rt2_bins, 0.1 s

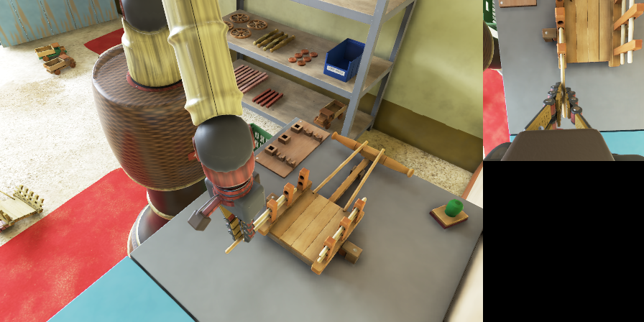R 554 -101 98, -3 17 -99, 98 20 0, 6. Base. Camera 856 -344 689, -56 43 -71, 61 79 0

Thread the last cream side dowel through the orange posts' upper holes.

0 127 134 128 128 128 128 255 128 128 128
